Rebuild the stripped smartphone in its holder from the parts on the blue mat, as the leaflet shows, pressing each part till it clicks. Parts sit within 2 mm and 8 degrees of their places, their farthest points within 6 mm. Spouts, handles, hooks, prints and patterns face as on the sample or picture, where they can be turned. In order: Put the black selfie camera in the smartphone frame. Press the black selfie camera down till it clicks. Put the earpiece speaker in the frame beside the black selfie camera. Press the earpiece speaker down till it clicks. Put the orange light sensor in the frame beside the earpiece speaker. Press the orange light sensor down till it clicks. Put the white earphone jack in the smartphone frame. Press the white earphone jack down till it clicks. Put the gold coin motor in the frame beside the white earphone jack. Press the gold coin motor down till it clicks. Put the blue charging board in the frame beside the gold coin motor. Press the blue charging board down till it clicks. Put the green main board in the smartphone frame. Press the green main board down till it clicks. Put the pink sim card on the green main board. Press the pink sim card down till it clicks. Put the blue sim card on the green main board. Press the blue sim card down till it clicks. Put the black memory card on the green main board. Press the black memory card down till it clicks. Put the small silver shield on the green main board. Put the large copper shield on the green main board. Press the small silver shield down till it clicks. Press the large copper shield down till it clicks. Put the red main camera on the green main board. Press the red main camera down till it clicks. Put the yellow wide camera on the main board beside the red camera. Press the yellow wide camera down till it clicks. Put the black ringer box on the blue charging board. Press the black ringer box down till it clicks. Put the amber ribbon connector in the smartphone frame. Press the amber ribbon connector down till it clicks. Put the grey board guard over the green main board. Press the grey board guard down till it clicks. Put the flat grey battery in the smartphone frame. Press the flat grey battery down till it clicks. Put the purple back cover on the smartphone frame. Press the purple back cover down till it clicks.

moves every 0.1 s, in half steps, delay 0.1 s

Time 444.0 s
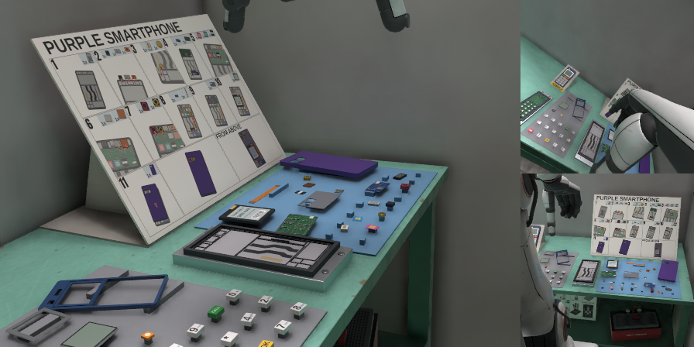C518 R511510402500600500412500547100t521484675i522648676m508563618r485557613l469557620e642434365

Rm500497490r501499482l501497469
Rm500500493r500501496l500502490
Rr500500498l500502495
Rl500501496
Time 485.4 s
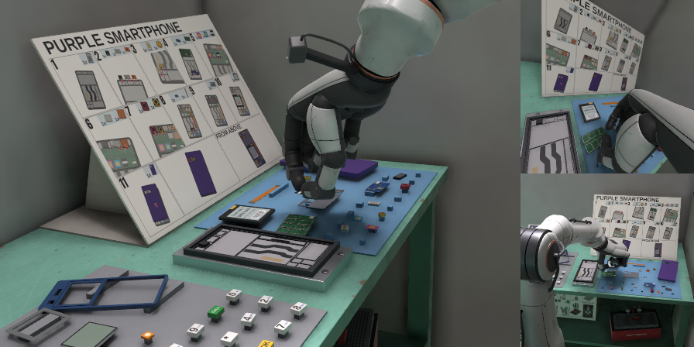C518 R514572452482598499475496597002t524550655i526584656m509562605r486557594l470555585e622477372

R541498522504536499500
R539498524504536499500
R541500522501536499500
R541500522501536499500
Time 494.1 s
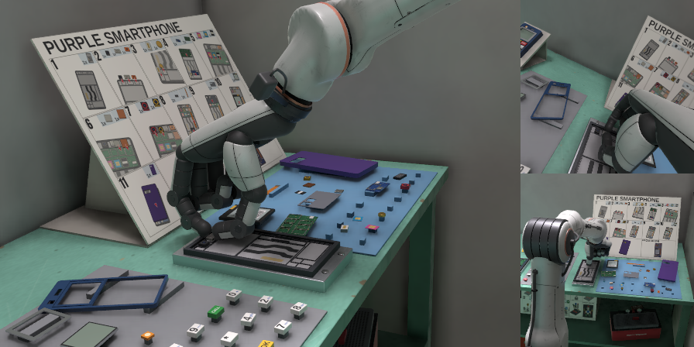C518 R480581437488598486416498554000t524554655i526579657m509563595r486559585l470558577e602482383

Rt501502499i500498500
Rt500501500i500499500
Rt500499500i500501500
Rt500498500
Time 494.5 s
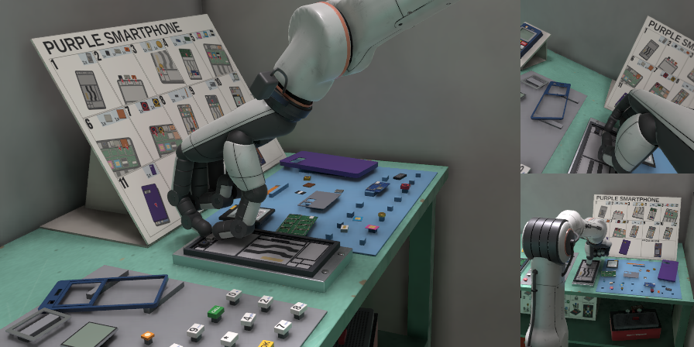C518 R480581437488598486416498554000t524554655i526579657m509563595r486559585l470558577e602481383

Rt500497500i500503500
Rt500497500i500503500
Ri500504500
Ri499503500
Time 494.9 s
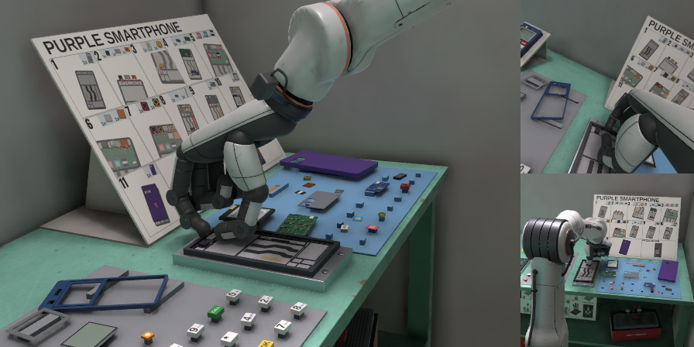C518 R480581437488598486416498554000t524551655i526582657m509563595r486559585l470558577e602482383

Rt500499500
Ri499500500
Ri500499500
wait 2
R501492499
R503482497
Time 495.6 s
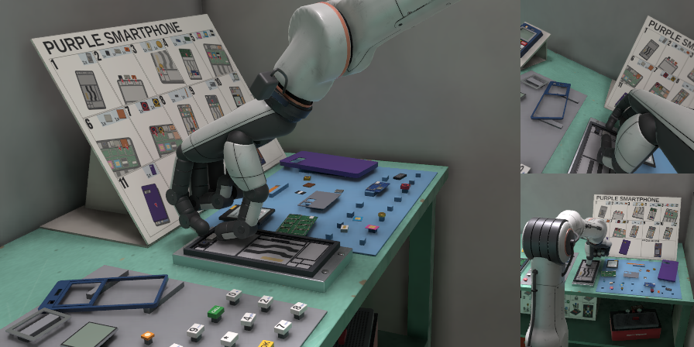C518 R480580437488598486416498554002t524550655i526583657m509563595r486559585l470558577e602481383

R511462495503500497500m500500503r500500503l500499502
R523448486507500490500m500498505
R543454473510500485500m500498506r500501505l500499502
R557470465513500482500m500499505r500500503l500500502
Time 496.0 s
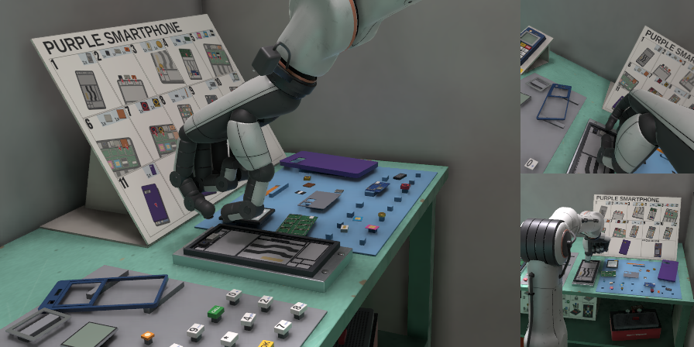C518 R484573435492599489416499554001t524550655i526583657m509561599r486558588l469557579e605480381

R559484466512500483500r500500503l500500502
R549492473510500485500m500501503r500499502l501500502
R533498482m500501503r500499502l501500502
R520500489500498494500r500499502l501500502
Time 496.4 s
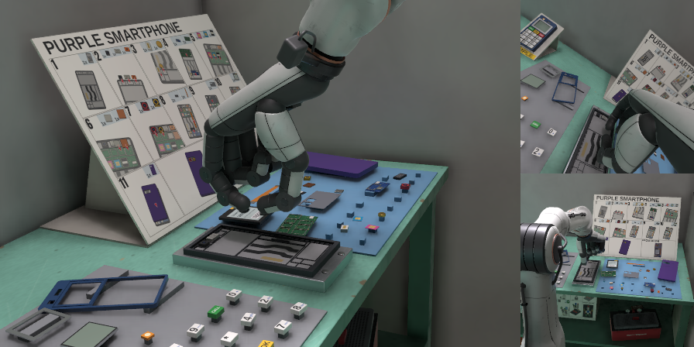C518 R496570428503600498416503555001t524550655i526583657m509561603r486558592l469556582e615478374

R510498496l500500502
R504500499l500499502
hold
Rr500500501
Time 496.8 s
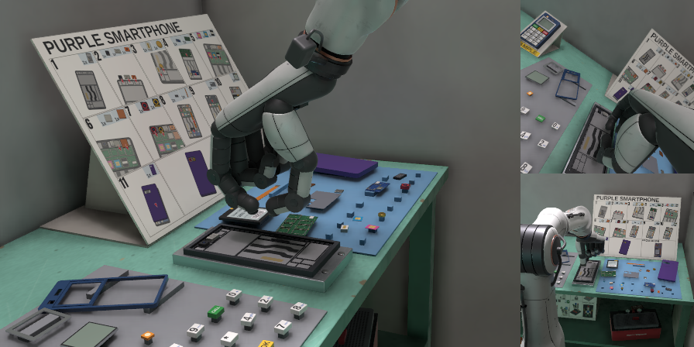C518 R498570427504600497416505554001t524550655i526583657m509562605r486557593l469556584e616478374

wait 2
Rt500494500i499506500
Rt500488501i498511500
Rt499484502i498516500
Rt495483507i497517507
